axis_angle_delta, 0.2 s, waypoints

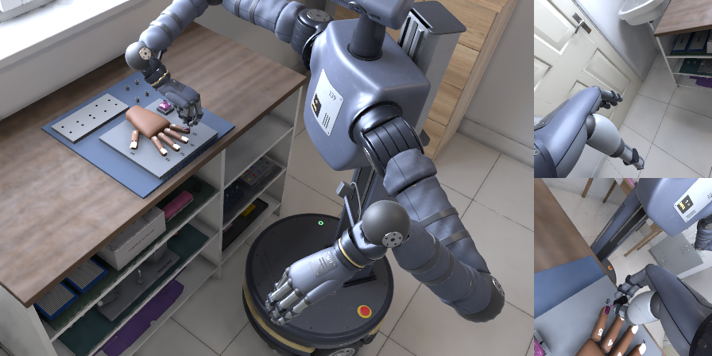R 407 -236 74, -6 12 -99, -86 50 11, 6, tips 15 36 125, 24 57 125, 6 56 125, -10 43 56, -22 42 51. L 350 458 232, 0 0 -100, -100 0 0, 96, tips 15 12 123, 21 -106 124, 4 -106 125, -13 -107 122, -28 -104 102. Base. Camera 622 866 1032, -27 -63 -73, -95 31 8

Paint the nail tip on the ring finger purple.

right position: 0.0 -0.2 0.8; rotation: 0.19 0.03 -0.98 2.5; gripper: 0.0; thumb: 0.2 1.0 -0.3; index: -0.1 -0.6 -0.2; middle: 0.0 -0.6 -0.3; ring: 0.0 0.0 0.0; little: 0.1 0.0 0.0
left position: 0.0 0.0 0.0
base: 0.0 0.0 0.0
